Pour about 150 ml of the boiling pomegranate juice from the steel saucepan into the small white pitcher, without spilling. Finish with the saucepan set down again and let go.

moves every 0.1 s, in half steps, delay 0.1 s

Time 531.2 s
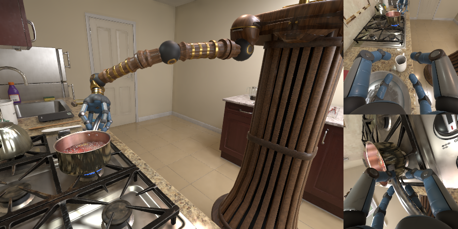C518 R419575428519568430563546562043t500468679i531500679m500531679r466500679e502488466 L569544267441550564528438574079t500550679i549500679m500451679r450500679e621474321

Rt500502500i494500500m500494500r505500500
Rt500500499i494500500m500494500r505500500
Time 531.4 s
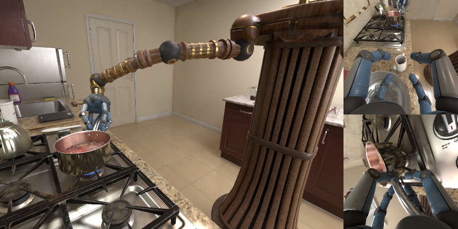C518 R419575428519568430563546562038t500470679i527500679m500527679r469500679e502488466 L569544267441550564528438574079t500550679i549500679m500451679r450500679e621474321

Ri494500500m500494500r501500500
Ri494500499m500494499
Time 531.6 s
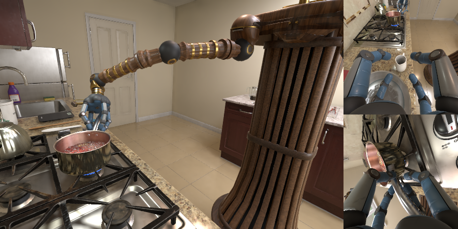C518 R419575428519568430563546562035t500469679i524500680m500524680r470500680e502488466 L569544267441550564528438574079t500550679i549500679m500451679r450500679e621474321

Ri493500499m500493499
Ri494500499m500494499
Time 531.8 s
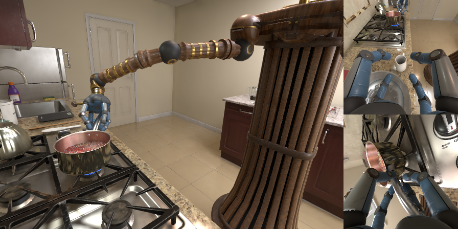C518 R419575428519568430563546562032t500469679i521500679m500521679r470500679e502488466 L569544267441550564528438574079t500550679i549500679m500451679r450500679e621474321

Rt500499500i495500500m500495500
Ri495500500m500495500
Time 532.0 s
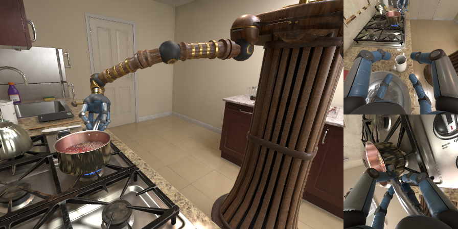C518 R419575428519568430563546562028t500469679i517500679m500517679r470500679e502488466 L569544267441550564528438574079t500550679i549500679m500451679r450500679e621474321

Ri495500500m500495500
Ri495500500m500495500
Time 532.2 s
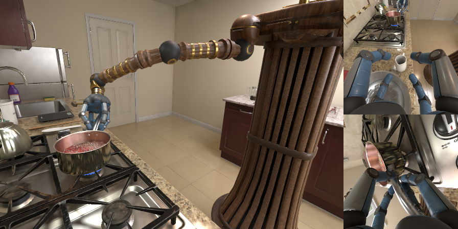C518 R419575428519568430563546562027t500468679i515500679m500515679r470500679e502488466 L569544267441550564528438574079t500550679i549500679m500451679r450500679e621474321

Ri495500500m500495500
Ri494500499m500494499
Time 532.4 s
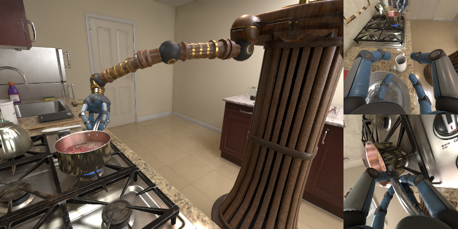C518 R419575428519568430563546562025t500468679i512500679m500512679r470500679e502488466 L569544267441550564528438574079t500550679i549500679m500451679r450500679e621474321

Ri497500499m500497499r502500499
Rt500508497i488501492m501488492r513500494
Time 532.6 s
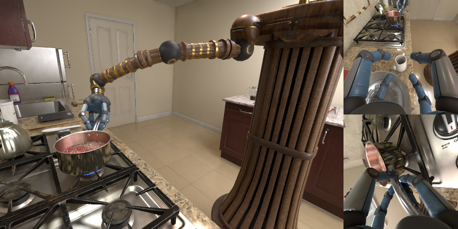C518 R419575428519568430563546562023t500468679i511499680m499511680r470500679e502488466 L569544267441550564528438574079t500550679i549500679m500451679r450500679e621474321

Rt500512495i482501488m501482488r519500491
hold
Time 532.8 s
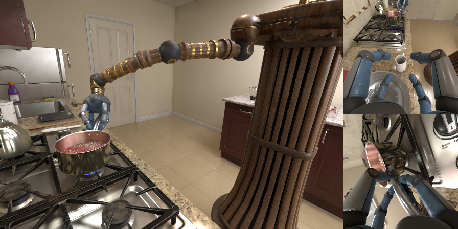C518 R419575428519568430563546562019t500470678i509498678m498509678r472500679e502488466 L569544267441550564528438574079t500550679i549500679m500451679r450500679e621474321

Rt500513493i479502485m502479485r523499488
Rt500515492i476502483m502475482r526499486
Rt500516492i474502482m502474481r527499485
R503496504t500518490i472502478m502471478r530499482
Rt500520489i468502475m502468475r533499479
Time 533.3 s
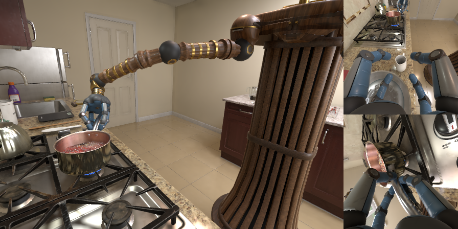C518 R419575427519568430564546562017t500471677i508498677m498508678r473501678e502488466 L569544267441550564528438574079t500550679i549500679m500451679r450500679e621474321

R503496504500500500500t500522488i467502473m502467473r535499478
Rt500521488r535498478
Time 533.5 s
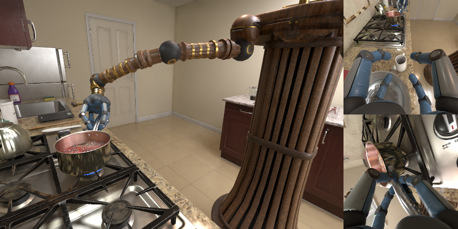C518 R419575427519568429564546562016t500472677i507498677m498508678r473501678e502488466 L569544267441550564528438574079t500550679i549500679m500451679r450500679e621474321

hold
R503496504497500501500
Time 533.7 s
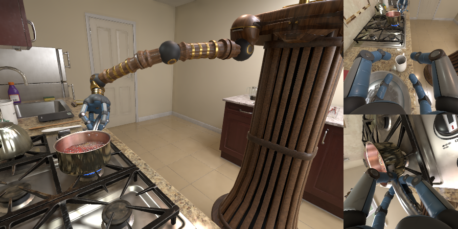C518 R419575427519568429564546562016t500472677i507498677m498508677r473501678e502488466 L569544267441550564528438574079t500550679i549500679m500451679r450500679e621474321

R503494504496500500500
R503494504496498500500
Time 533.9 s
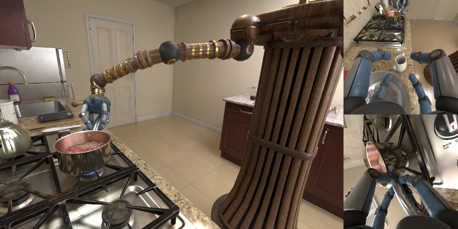C518 R419575427519567428564547561016t500472677i507498677m498508677r473501678e502488466 L569544267441550564528438574079t500550679i549500679m500451679r450500679e621474321

R503490504492498498500
R504482505489498499500
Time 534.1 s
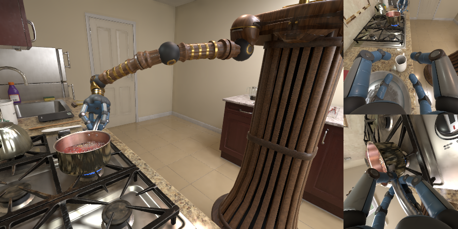C518 R419575427520566427564548561016t500472677i507498677m498508677r473501678e502489467 L569544267441550564528438574079t500550679i549500679m500451679r450500679e621474321

R505468503489498499500
R504452500489498499500t500520489i467503473r533497479
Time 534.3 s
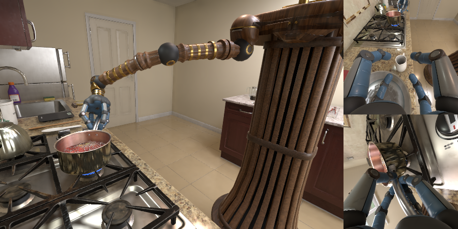C518 R419575428521564426564548560016t500473676i508498677m499509678r474502678e501489469 L569544267441550564528438574079t500550679i549500679m500451679r450500679e621474321

R505442498
R506434501488500500500t500517491i464501471m498464471r530492481
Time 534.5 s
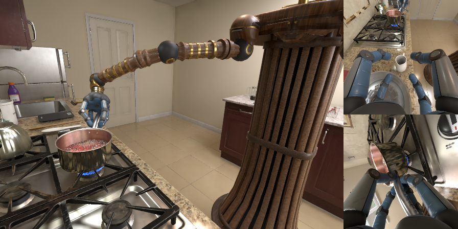C518 R419570428521564426564548560016t500475676i510500678m501510678r476505677e501487468 L569544267441550564528438574079t500550679i549500679m500451679r450500679e621474321

R507442499487500499500 L505498503
R504456500
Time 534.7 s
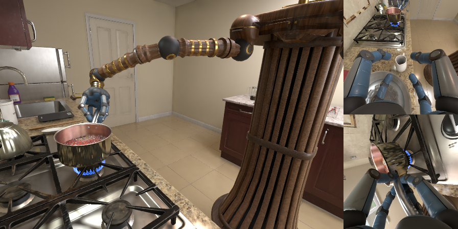C518 R419564428521564426564549560016t500475676i510500678m501510678r476505677e502482466 L569544267441550564528438574079t500550679i549500679m500451679r450500679e621474321

R503470502486498497500
R503476502t500516491i463501470m498463470r529491481
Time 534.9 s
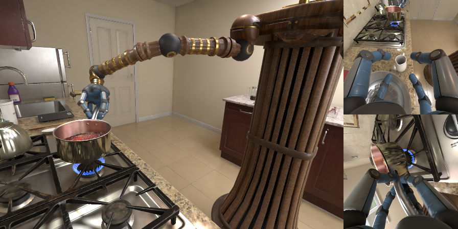C518 R419561427521564426564549560016t500475676i510500678m501510678r476505677e502480465 L569544267441550564528438574079t500550679i549500679m500451679r450500679e621474321

R505482503
L505498503
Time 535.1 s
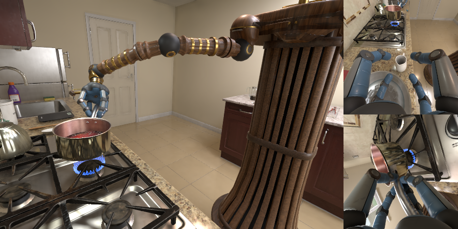C518 R419559428522563425564549560016t500475676i510500678m501510678r476505677e502479466 L569544267441550564528438574079t500550679i549500679m500451679r450500679e621474321

R505490503485500498500m497463470r529490481
R505492503482500499500
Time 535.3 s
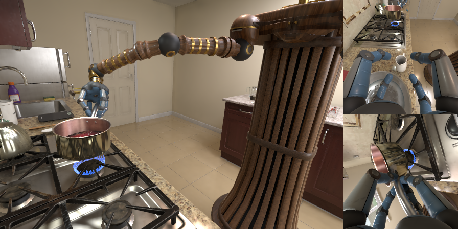C518 R419559428522563425564549559016t500475676i510500678m501510678r476505677e502479466 L569544267441550564528438574079t500550679i549500679m500451679r450500679e621474321

R505492503482500499500
R505492503483500497500t501516492i463502470m497462470r529489482
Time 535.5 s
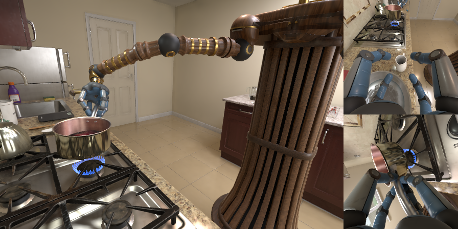C518 R419559428522561424564550558016t500475676i510500678m501510678r476505677e502479467 L569544267441550564528438574079t500550679i549500679m500451679r450500679e621474321

hold
Rt501515492i462502469m497462469
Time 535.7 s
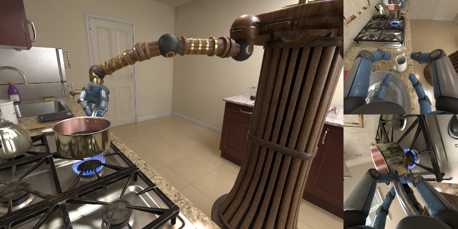C518 R419559428522560423564551558016t500475676i510500678m501510679r476505677e501480467 L569544267441550564528438574079t500550679i549500679m500451679r450500679e621474321

R510490499487500499500
R516490495
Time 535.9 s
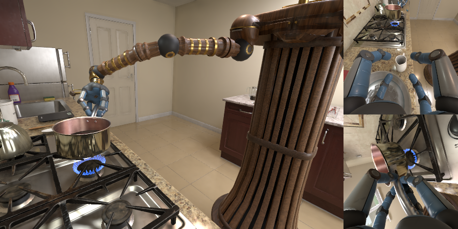C518 R419559428522560423564551558016t500475676i510500678m501510679r476505677e501480468 L569544267441550564528438574079t500550679i549500679m500451679r450500679e621474321

R523488492488500498500
R532488488
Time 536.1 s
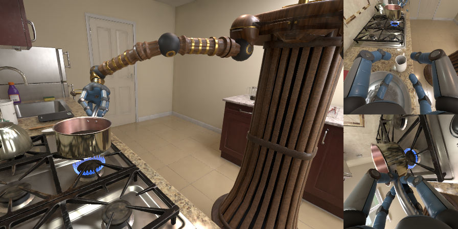C518 R420559427522559422564551557016t500475676i510500678m500510679r476505677e502479466 L569544267441550564528438574079t500550679i549500679m500451679r450500679e621474321

R544488483489502496500t501515492i462503468m496461468r528488482
R555486476t501515492
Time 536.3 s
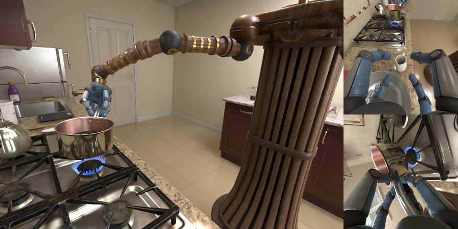C518 R423559425521559422565551557016t500475676i510500678m500510679r476505677e504477462 L569544267441550564528438574079t500550679i549500679m500451679r450500679e621474321

R565482470489500496500t501515492
R574482466491500495500t501515492
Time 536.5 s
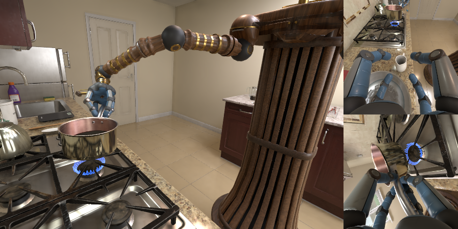C518 R429558422521559422566551556016t500475676i510500678m500510679r476504677e507473456 L569544267441550564528438574079t500550679i549500679m500451679r450500679e621474321

R581480461t502515492r528487483
R587478459493498496500t502515492i461503467
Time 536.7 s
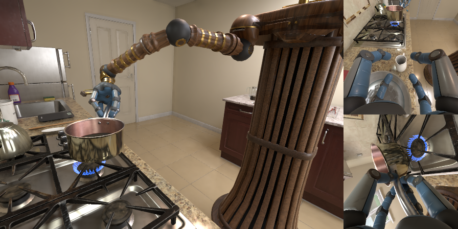C518 R437557418521560423567549556016t500475676i510500678m500510679r476504677e512468448 L569544267441550564528438574079t500550679i549500679m500451679r450500679e621474321

R589478456494498494500t502515492m496461467
R589478456494498494500t502515492
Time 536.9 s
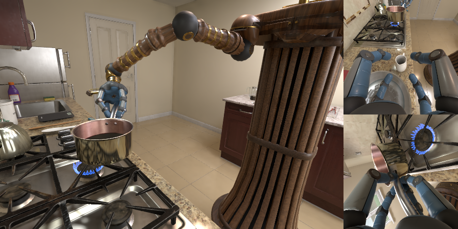C518 R447555413521561423567548556016t500475676i510500678m500510679r476504677e518463440 L569544267441550564528438574079t500550679i549500679m500451679r450500679e621474321

R586474456495498497500t502515492
R584474455497498498500t502515492i461504467
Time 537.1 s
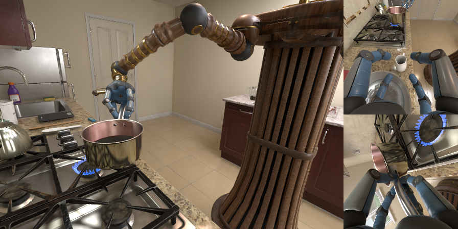C518 R457554408521562425568546557016t500475676i510500678m500510679r476504677e526458432 L569544266441550564528438574079t500550679i549500679m500451679r450500679e621474321

R584474455497498498500t502514492i461504466r528487483
R584472455497496498500t502514492
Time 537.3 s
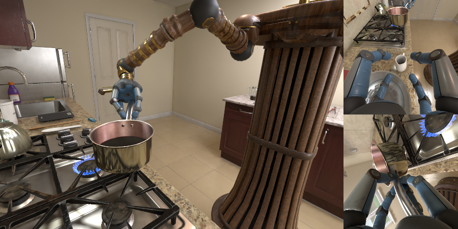C518 R466552403521565427568545559016t500475676i510500678m500510679r476504677e534453426 L569544266441550564528438574079t500550679i549500679m500451679r450500679e621474321

R584470455496496500500t502514492m496460466
R584474455496498500500t502514492e584492448
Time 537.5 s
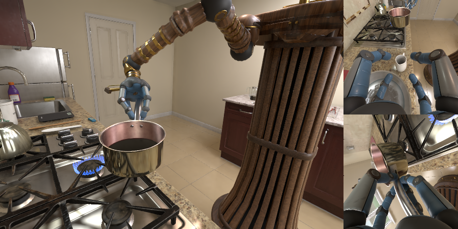C518 R475549398521567429567543560016t500475676i510500678m500510678r476504677e543448420 L569544266441550564528438574079t500550679i549500679m500451679r450500679e621474321

R583474457497498498500t502514492r527486483e591510443
R584474455495496497500t502514492e585496458
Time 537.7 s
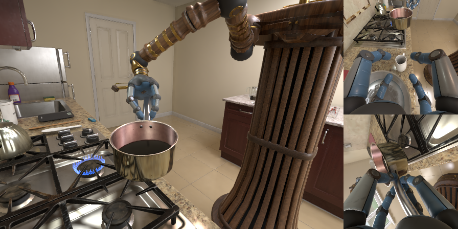C518 R484547392520570431567542562016t500474676i510500678m500510678r476504677e554446414 L569544266441550564528438574079t500550679i549500679m500451679r450500679e621474321

R582472456495496497500t502514492i460504465m495460466e575474476
R581472458495498497500t502514493e581486474
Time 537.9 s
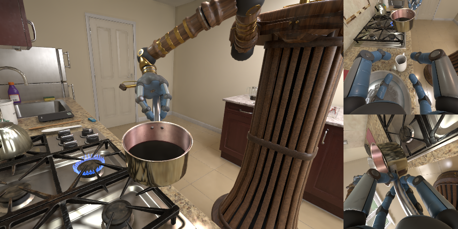C518 R494545387521572433566540564016t500474676i510500678m500510678r476504677e565446408 L569545266441549564528438574079t500550679i549500679m500451679r450500679e621474321

R581472458495498497500t502514493e590502470
R581472454497498498500t502514493i460505465e591498477
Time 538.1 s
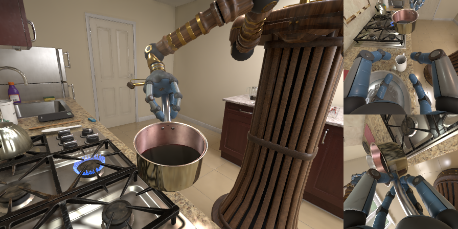C518 R503543382520574436566538565016t500474676i510500678m500510678r476504677e576444405 L569544266441549564528438574079t500550679i549500679m500451679r450500679e621474321

R579474453498500499500t503514493r527486484e593504481
R580474451499502497500t503514493e601510483
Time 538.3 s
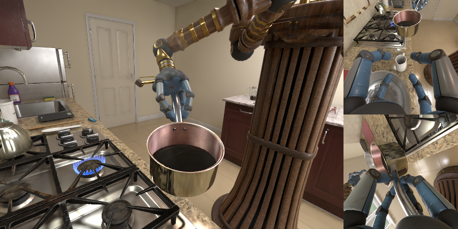C518 R512541376520576439566536566016t500474676i509500678m500510678r476504677e588444402 L569544266441549564528438574079t500550679i549500679m500451679r450500679e621474321

R578474450501504498500t503514493e593504493
R575474448501504498500t503514493m495460465e586490502
